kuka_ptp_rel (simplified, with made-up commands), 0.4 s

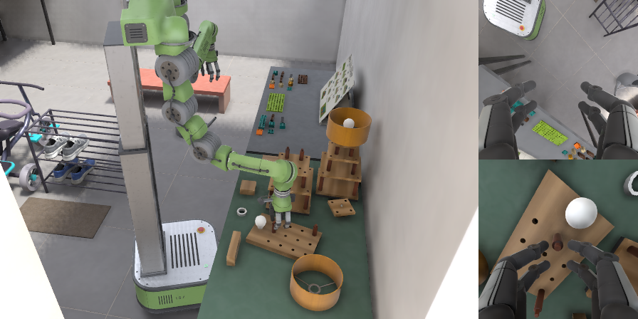R joints 32 -2 24 71 143 114 19, 417 -406 72, 0 1 -100, -3 100 1, 28, tips 18 -22 147, 18 23 146, -18 22 146, -18 -22 147. L joints 62 -17 66 68 110 159 -19, 267 540 265, 0 0 -100, -37 93 0, 69, tips 18 43 147, 18 -43 147, -18 -43 146, -18 43 147. Torso joints 791. Base. Camera 48 -1525 1228, 15 79 -59, 98 -18 1

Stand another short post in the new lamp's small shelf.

R: PTP_REL {A1 0.06, A2 0.42, A3 -0.66, A4 -0.59, A5 0.62, A6 -1.19, A7 0.55}
L: GRIP(69.8)
